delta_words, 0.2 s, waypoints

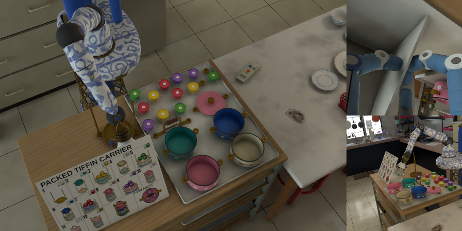R -159 1365 630, 25 81 -52, 90 1 44, 1, tips 0 -10 132, 8 5 131, -3 4 131. Base. Camera 1419, -1 84 55, 100 1 0

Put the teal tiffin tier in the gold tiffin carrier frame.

R left 8 away 14 ccw 2 open 3t500514489i483490485m517487482 B500500500
